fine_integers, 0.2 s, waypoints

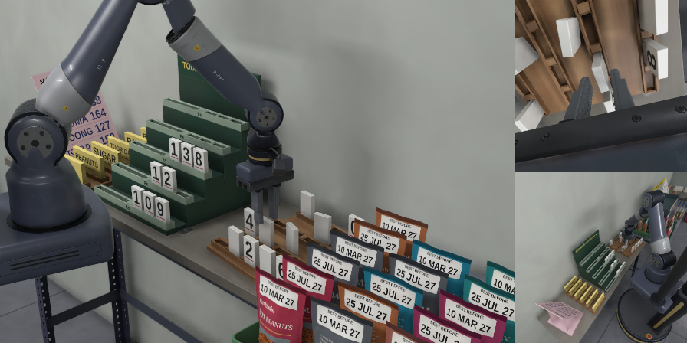R 472 -130 86, 1 0 -100, -98 -18 -1, 27. Base. Camera -165 -1448 762, 40 84 -37, 90 -43 -2
47206,-12973,8554,-24105,20041,-48,2681,0,0,0

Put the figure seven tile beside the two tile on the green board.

47225,-12935,7366,-24054,19987,-102,2681,17,92,0
